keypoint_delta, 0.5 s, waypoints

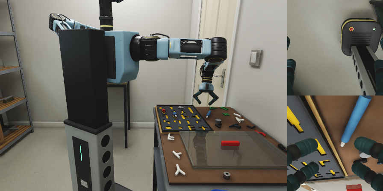R 363 356 1001, -10 94 -33, 97 1 -26, 40, tips 19 -26 111, 19 29 114, -19 29 114, -19 -29 114. L -274 176 1341, 0 100 0, 86 0 -51, 112, tips 19 66 131, 19 -66 131, -19 -66 131, -19 66 131. Base. Camera 430, 0 29 96, 100 -1 0

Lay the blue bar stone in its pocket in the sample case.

R535516492495495500457494489t500507498i500490494m500490495r500510494 L500500500 B500500500
